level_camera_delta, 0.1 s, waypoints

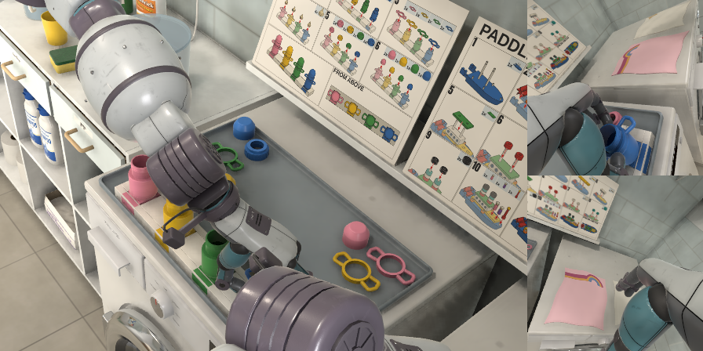R 160 608 327, 0 100 0, 97 -1 26, 119, tips 21 -14 152, 30 130 154, 6 130 154. L 50 830 669, 2 100 0, -99 1 11, 28, tips 24 -24 134, 25 -91 135, 9 -54 86. Camera 912, 4 66 75, 100 -6 0

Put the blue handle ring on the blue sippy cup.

R501500500500500501500i500500500m500500500 L500502500500498500496t500498499i500502500m500500498
